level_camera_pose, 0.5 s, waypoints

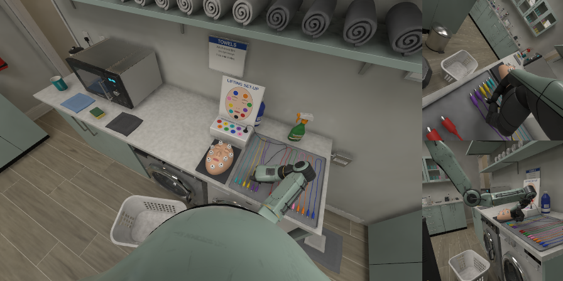R 255 859 388, 1 97 23, -98 -4 22, 0, tips 22 45 127, 25 67 130, 8 54 77, -13 51 69. Base. Camera 911, 0 80 61, 100 0 0
R564715347501597523402496522000t500500500i500500500m500500500r500500500 B500500500

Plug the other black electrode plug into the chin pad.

R540706355502584555400497507000t504519489i504480487m500500499r500500499
